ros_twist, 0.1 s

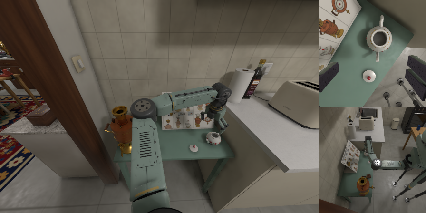R 752 -251 181, 13 -14 -98, -74 -67 -1, 120. Base. Camera 244 10 647, 82 9 -57, 11 -99 0

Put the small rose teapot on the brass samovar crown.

twist: {linear: {x: 0.031, y: -0.123, z: -0.146}, angular: {x: 0.00, y: 0.06, z: -0.28}}
gripper: {position: 0.120}
cmd_vel: {linear: {x: 0.000, y: 0.000}, angular: {z: 0.00}}
